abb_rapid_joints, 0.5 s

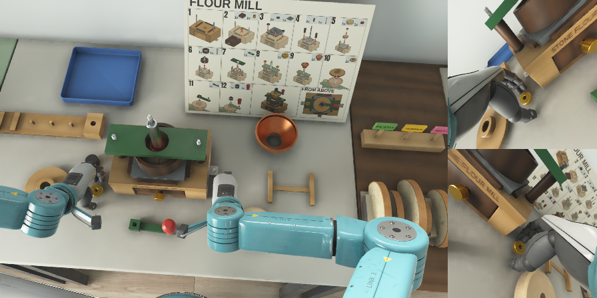R joints 54 37 -97 116 8 -80 93, 392 -123 15, 3 -3 -100, 100 0 3, 50, tips 15 13 124, 24 77 125, 7 77 125. L joints 76 44 -123 119 9 -65 110, 395 180 15, 3 -3 -100, -100 0 -3, 50, tips 15 -12 124, 24 -77 125, 6 -77 126. Torso joints 407. Base. Camera 111 -128 918, 42 1 -91, 6 -100 2
T_ROB_R: MoveAbsJ [54.2,36.8,-96.8,116.2,7.9,-80.2,92.8], vmax, fine, tool0;
T_ROB_R: g_MoveTo 49.5;
T_ROB_R: Set_thumb [14.9,12.6,123.8];
T_ROB_R: Set_index [23.8,77.1,125.5];
T_ROB_R: Set_middle [6.9,77.2,125.3];
T_ROB_L: MoveAbsJ [75.8,44.3,-122.8,118.9,9.2,-64.7,110.5], vmax, fine, tool0;
T_ROB_L: g_MoveTo 50.2;
T_ROB_L: Set_thumb [15.2,-12.2,124.1];
T_ROB_L: Set_index [23.7,-77.4,125.3];
T_ROB_L: Set_middle [5.9,-77.3,125.5];
Set_torso [406.9];
Set_base [0.0,0.0,0.0];

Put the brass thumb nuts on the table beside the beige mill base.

T_ROB_R: MoveAbsJ [54.7,37.2,-96.3,117.7,8.6,-81.4,92.4], vmax, fine, tool0;
T_ROB_R: g_MoveTo 47.3;
T_ROB_R: Set_thumb [16.0,15.4,124.8];
T_ROB_R: Set_index [23.8,77.6,125.4];
T_ROB_R: Set_middle [6.8,77.7,125.2];
T_ROB_L: MoveAbsJ [76.8,45.0,-122.4,120.5,10.1,-65.5,109.7], vmax, fine, tool0;
T_ROB_L: g_MoveTo 46.7;
T_ROB_L: Set_thumb [15.2,-16.4,124.1];
T_ROB_L: Set_index [23.7,-77.9,125.3];
T_ROB_L: Set_middle [5.8,-77.8,125.5];
Set_base [0.1,0.0,0.0];
